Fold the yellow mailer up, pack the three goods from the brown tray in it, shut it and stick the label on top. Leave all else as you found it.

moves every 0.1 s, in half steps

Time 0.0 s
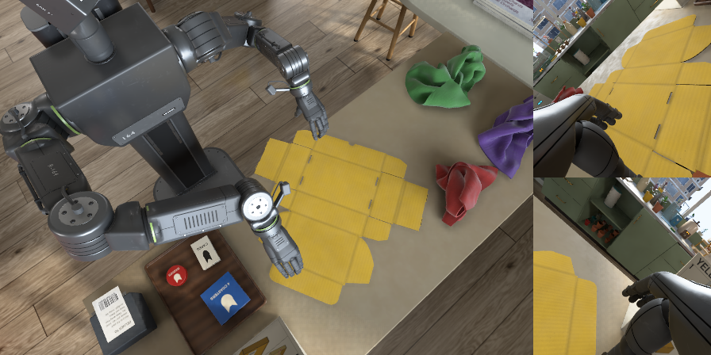C568 R502690281500600500558500419081t513490603i518589604m503590605r489590602l476588586e415628282 L520707377500600500442500582081t513510603i518411604m503410605r489410602l476412586e473688458

R496498501 L498498501
R498494501 L498494501
R498484501e502486501 L498484501e502486499
R498468501e502470501 L496468501e500468500
R496450501e500452500 L496450501e500452500
R496436501e500442500 L496436501e504442499
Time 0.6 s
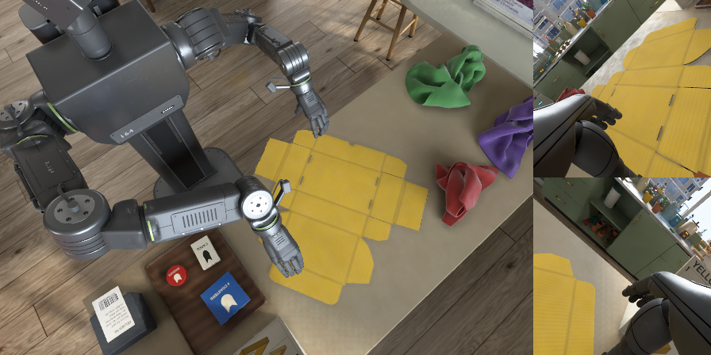C568 R502686281500600500558500419081t513490603i518589604m503590605r489590602l476588586e415624282 L520703377500600500442500582081t513510603i518411604m503410605r489410602l476412586e473684458

R496428501e500438500 L498430501e508440498
R498432501e501440502 L498432501e506440498
R498436501e501440502 L498436501e504440499
R498440501e502442501 L496440501e502442499
R496440501e500442500 L496440501e502442499
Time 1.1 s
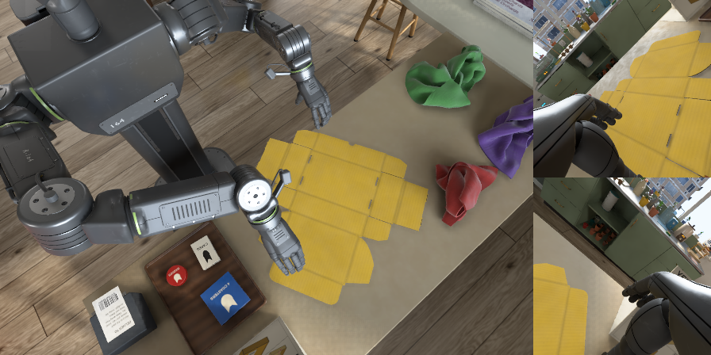C568 R502673281500600500558500419081t513490603i518589604m503590605r489590602l476588586e415612282 L520689377500600500442500582081t513510603i518411604m503410605r489410602l476412586e474672458

R496442501e500444500 L496442501e502442499
R496442499e500444500 L498440501e502442499
R496442499e502444499 L498442501e502442499
R498446499e502446501 L498446501e500444500
R498458501e502454501 L496458499e494448500
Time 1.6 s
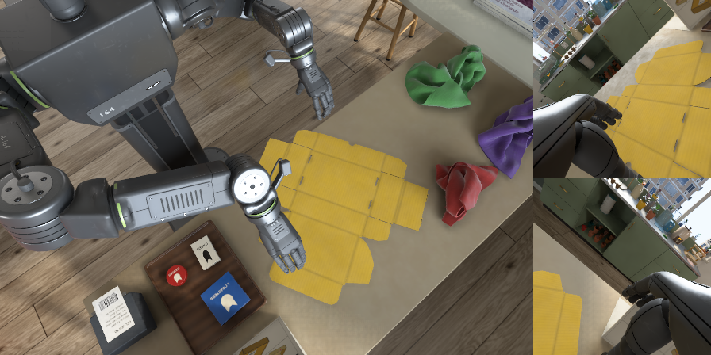C568 R502663281500600500558500419081t513490603i518589604m503590605r489590602l476588586e415600282 L520679377500600500442500582081t513510603i518411604m503410605r489410602l476412586e474661458

hold
R496488501
R496496501 L498496501
hold
hold
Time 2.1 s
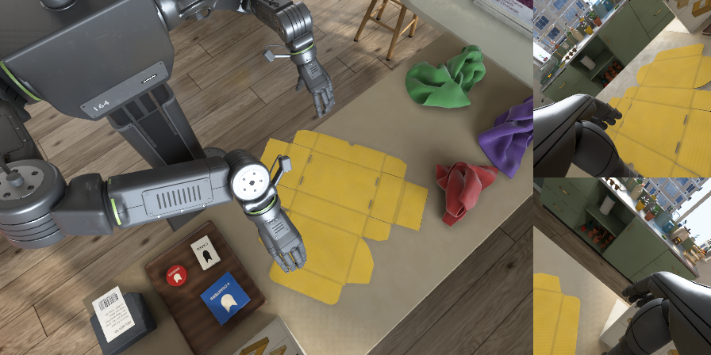C568 R502659281500600500558500419081t513490603i518589604m503590605r489590602l476588586e416596282 L520675377500600500442500582081t513510603i518411604m503410605r489410602l476412586e473656458

B499502500
B497509501
B493519501
B490529502
B486537503
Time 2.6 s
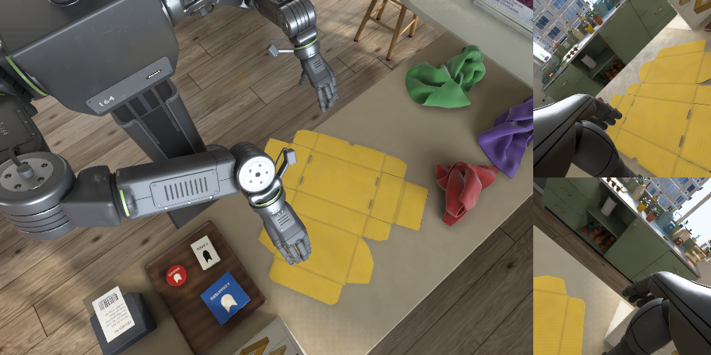C568 R505659287500600501558500419081t513490603i518589604m503590605r489590602l476588586e420596288 L523675382500600500442500581081t513510603i518411604m503410605r489410602l476412586e477656464

B484545504
B481552504
B480557504
B478560505
B478561505
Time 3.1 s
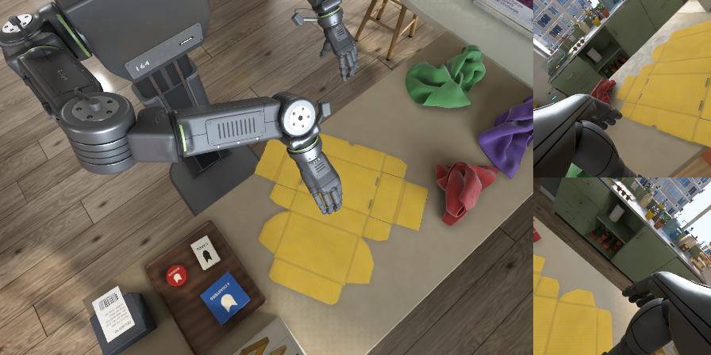C568 R524659312500600500560500420081t513490603i518589604m503590605r489590602l476588586e437596312 L540675408500600500441500581081t513510603i518411604m503410605r489410602l476412586e492656488

B478560505
B479558504
B481554504
B483548504
B486540503
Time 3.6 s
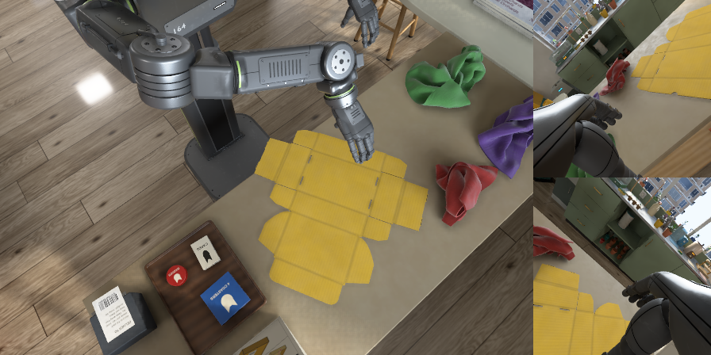C568 R542659340500600500561500421081t513490603i518589604m503590605r489590602l476588586e456596337 L557675436500600500439500580081t513510603i518411604m503410605r489410602l476412586e508656515

B488532502
B492523502
B495513501
hold
hold
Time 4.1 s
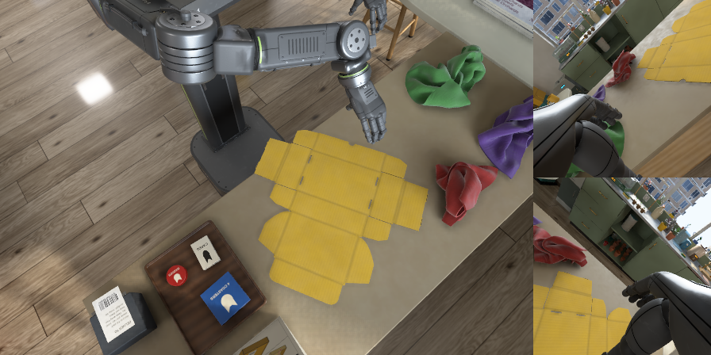C568 R549659350500600500561500421081t513490603i518589604m503590605r489590602l476588586e462596347 L563675446500600500439500579081t513510603i518411604m503410605r489410602l476412586e513656525

hold
hold
hold
R499498504 E498500
E483501
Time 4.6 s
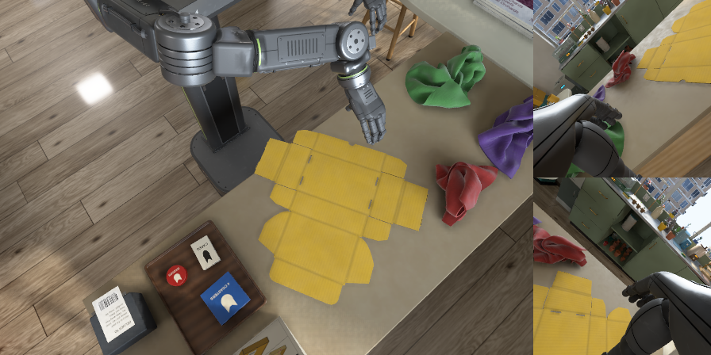C568 R548659349500600500561500421081t513490603i518589604m503590605r489590602l476588586e462596347 L563675446500600500439500579081t513510603i518411604m503410605r489410602l476412586e513656524

E454502
E419504
E387506
E368507
E364507
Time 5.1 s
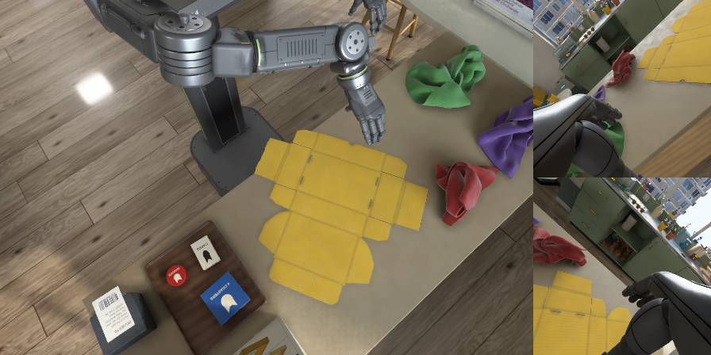C568 R548659349500600500561500421081t513490603i518589604m503590605r489590602l476588586e462596347 L563675445500600500439500579081t513510603i518411604m503410605r489410602l476412586e513656524

E377506
E405505
E442503
hold
hold
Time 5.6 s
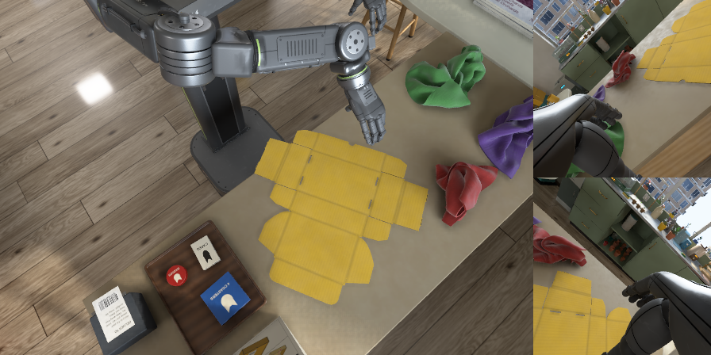C568 R548659349500600500561500421081t513490603i518589604m503590605r489590602l476588586e462596347 L563675445500600500439500579081t513510603i518411604m503410605r489410602l476412586e513656524

hold
hold
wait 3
Ri499500500m500493500r500498500
Ri497500500m500474495r500479500l501492504
Ri496500500m501455478r501454487l503466504
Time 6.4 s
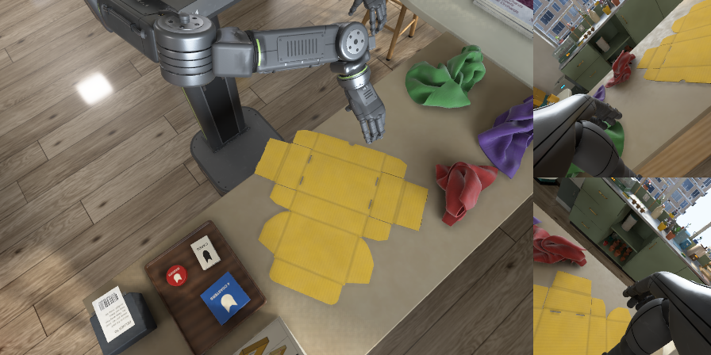C568 R548659349500600500561500421078t513490603i516589604m503571603r489576603l477583589e462596347 L563675445500600500439500579081t513510603i518411604m503410605r489410602l476412586e513656524

Ri496500500m502457461r502451465l506448486
Rm501475464r502468455l505457464
Rm500492480r501490470l503480464
Rm500499493r501499487
Rr500500496
